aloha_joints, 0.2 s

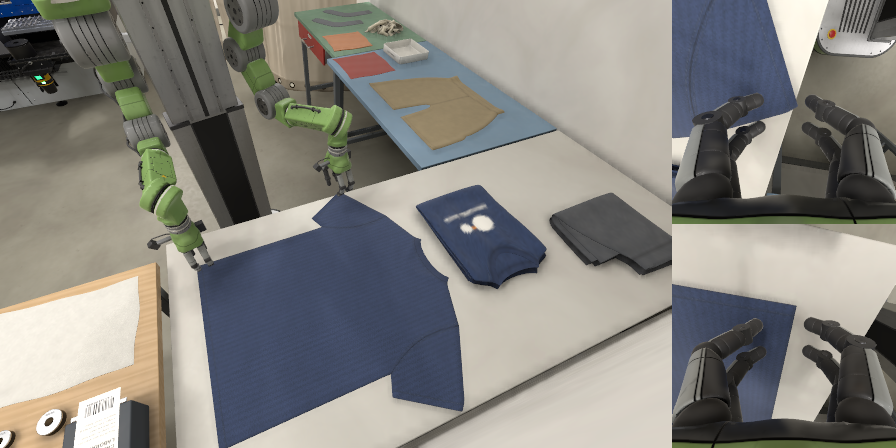R joints 4 -37 74 62 138 122 -47, 411 -226 56, 1 0 -100, -100 0 -1, 45, tips 18 -31 147, 18 30 146, -18 30 146, -18 -31 146. L joints 14 -33 60 79 49 -134 37, 388 275 69, 0 1 -100, -100 -3 0, 45, tips 18 31 147, 18 -31 147, -18 -31 147, -18 31 147. Torso joints 759. Base. Camera 1043 -143 817, -53 33 -78, 54 84 -1
[0.251, -0.574, 1.043, 1.376, 0.862, -2.337, 0.644, 0.36, 0.018, 0.031, 0.147, 0.018, -0.031, 0.147, -0.018, -0.031, 0.147, -0.018, 0.031, 0.147, 0.077, -0.650, 1.285, 1.086, 2.406, 2.131, -0.815, 0.36, 0.018, -0.031, 0.147, 0.018, 0.030, 0.146, -0.018, 0.030, 0.146, -0.018, -0.031, 0.146, 0.759, 0.000, 0.000, 0.000]

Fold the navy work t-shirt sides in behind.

[0.249, -0.586, 1.048, 1.385, 0.864, -2.340, 0.648, 0.36, 0.018, 0.031, 0.147, 0.018, -0.031, 0.147, -0.018, -0.031, 0.147, -0.018, 0.031, 0.147, 0.081, -0.662, 1.289, 1.096, 2.407, 2.131, -0.819, 0.36, 0.018, -0.031, 0.147, 0.018, 0.030, 0.146, -0.018, 0.030, 0.146, -0.018, -0.030, 0.146, 0.759, 0.001, 0.001, -0.001]
